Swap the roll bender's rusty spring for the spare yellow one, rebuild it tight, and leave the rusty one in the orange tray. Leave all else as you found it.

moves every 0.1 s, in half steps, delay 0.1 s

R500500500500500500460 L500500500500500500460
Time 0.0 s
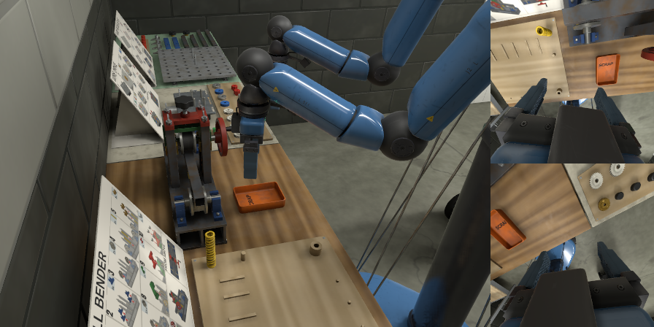C535 R524644540500600500508500600094e598605515 L504634433500600500508500600094e576601411

R500496497502496501460 L502498494500504503460
R501490493502490501460 L505494488501510508460
R502478483503476505500 L512486474499522513500
R502466473505462510460 L518480458495538515500
R505458464506454511471 L523476443493548515460
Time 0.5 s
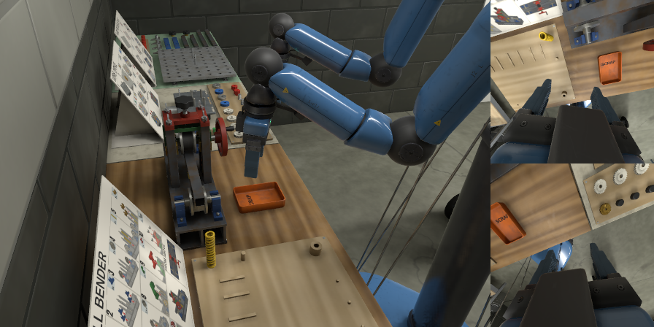C535 R524641537497600502494498600060e599606514 L505632429493600500521501598071e580603409

R503452460508446512500 L525472437493554515500
R503450457508442512500 L525472434491556513500
R500450457507442514500 L525472434490556512500
R500454460507446514500 L524472439490554512500
R500456463508452515500 L523474446491550511500
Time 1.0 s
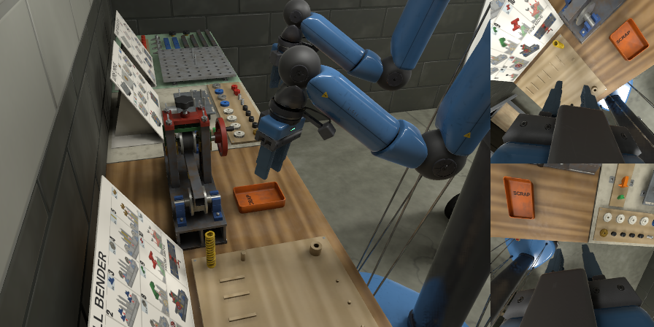C535 R525627526482598504446487583038e604607511 L512624411479598500566514574038e592606403

R502466470505462512500 L517480459493538508500
R503478481503474508500 L511488472495524506500
R499488492502486504500 L506494487497514503500
L501498496
hold
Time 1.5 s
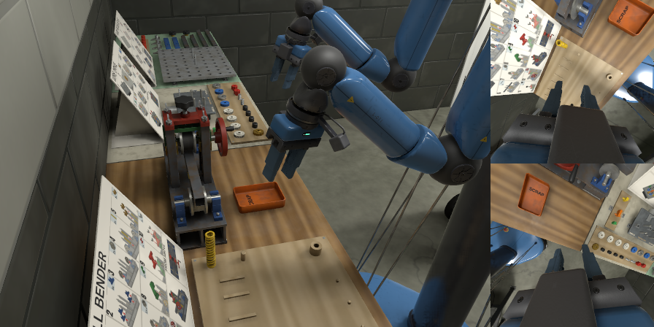C535 R525620520473596502427478565038e607607509 L516620403473596502582521553038e598608400

hold
hold
B501497502
B504488508
B508476517
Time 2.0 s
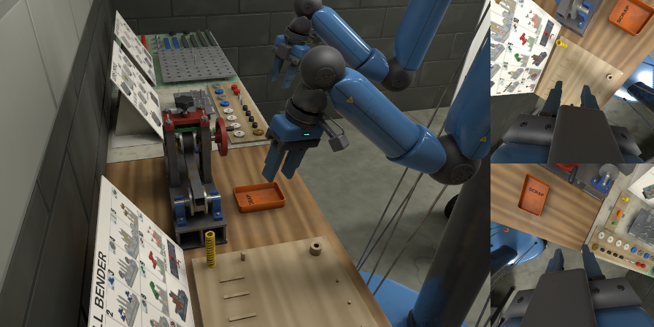C535 R524620520473596502427478565038e606607510 L516620403474596502582521554038e598608401

B512466524
B515457530
B518449536
B520444540
B522442542
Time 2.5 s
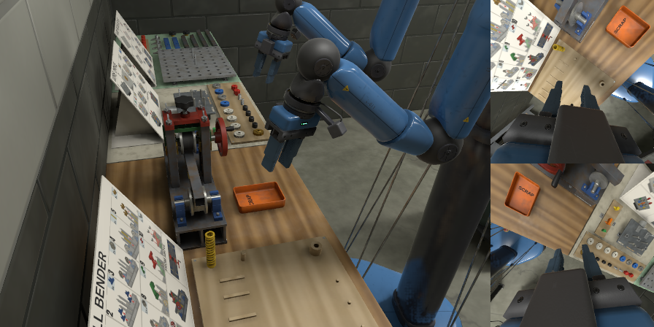C535 R511620531473596499420479556038e595607527 L515620413473596499575521563038e598608418

R500500497 B522441542
B521444541
B519448538
B516454533
B513462526
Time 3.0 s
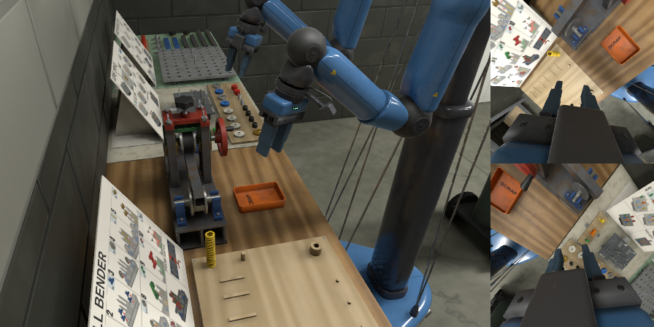C535 R489621542474596495412479543038e573607552 L512620427474596495565521573038e593608444

B510473519
B505484512
hold
hold
hold
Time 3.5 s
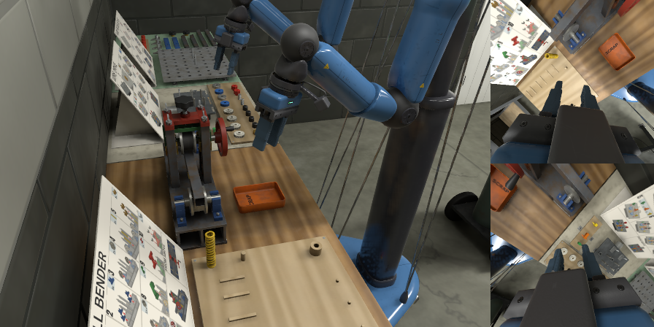C535 R482621545474596493410479539038e563607561 L511620431475596493561521577038e590608455

hold
hold
hold
hold
hold
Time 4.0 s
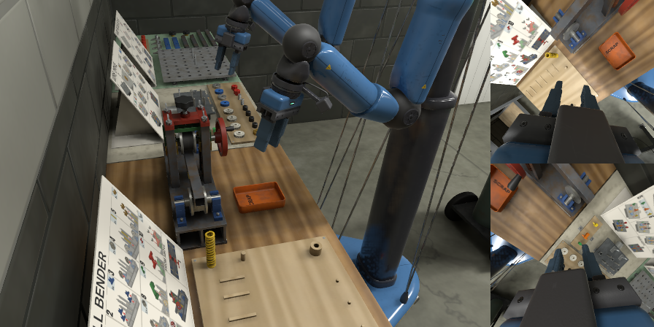C535 R482621545474596493410479539038e564607561 L511620431474596494561521577038e590608455

hold
R495496485
R481494473
R463490452498500499500
R448488431494500498500
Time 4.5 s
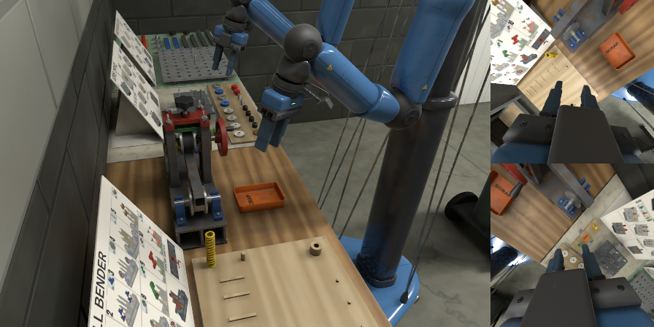C535 R480620540474596493410479539038e561607560 L512620431474596494561521577038e590607455

R439484418494498495500
R437482411495498493500
R435480407497500492500
R438480407498500487500
R438482407500498482500
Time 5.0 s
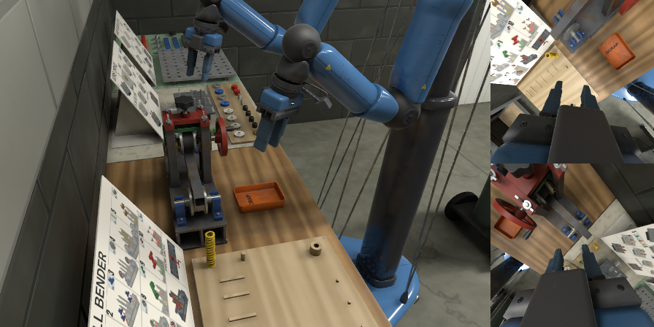C535 R462615517481598490409487539038e540600550 L511620431474596494561521577038e590608455

R441486406503498479500
R448490407503498481500
R456492414503500487500
R470496437
R484498460
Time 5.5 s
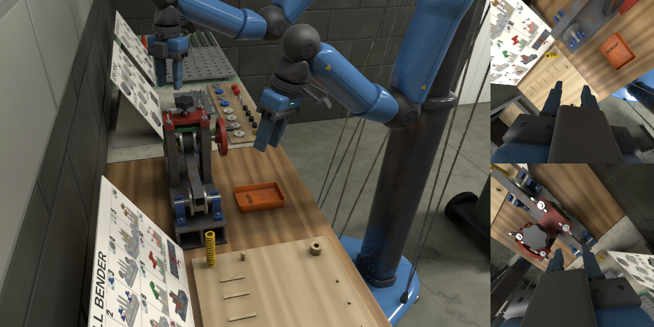C535 R448612492498600493408501538038e518580533 L511621431474596494561521577038e590608455

R494498482
hold
hold
hold
hold
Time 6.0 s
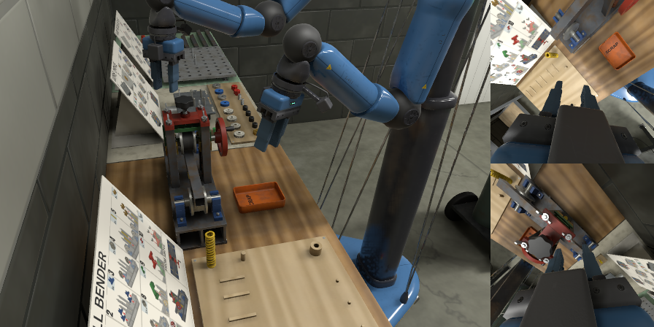C535 R447612489497600492408500538038e515576530 L511620431474596494561521577038e590607455

hold
hold
hold
hold
hold
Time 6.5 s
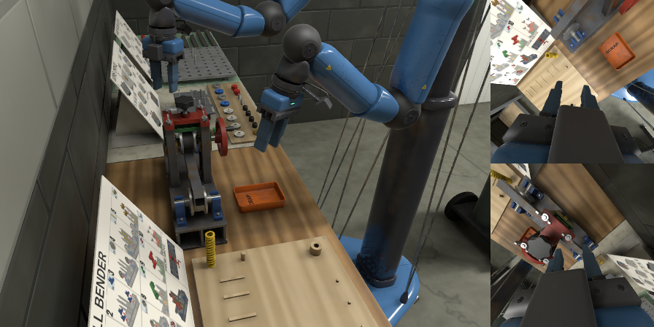C535 R446612488497600492408500538038e515576530 L511620431474596494561521577038e590608455

hold
R499500502
hold
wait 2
R502512501
R500526500
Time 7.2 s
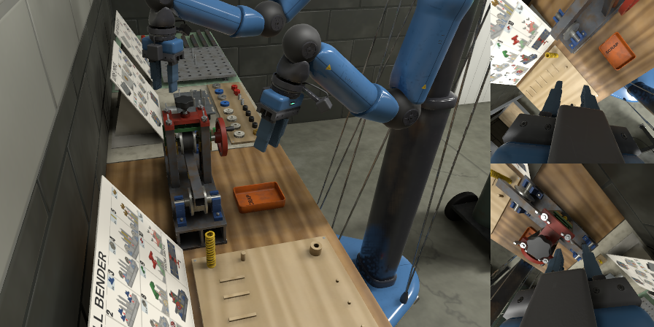C535 R446612489497600492408500538038e515576530 L511620431474596494561521577038e590608455

R500538500
R500542500
R500538500
R499530504
R486516522
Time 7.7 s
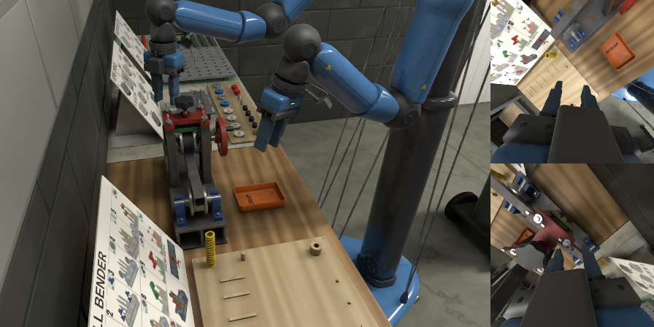C535 R446622489497600492408500538038e517578531 L511620431474596494561521577038e590608455

R470504535
R454498505
R446500464500500500500
R467498434
R498498426
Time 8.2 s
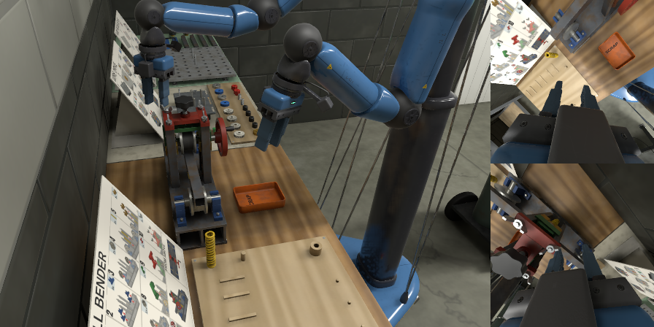C535 R437624490498600492407501538038e510569530 L512620431474596494561521577038e590607455

R532500454
R555498495
R557500541
R538500572
R504500572
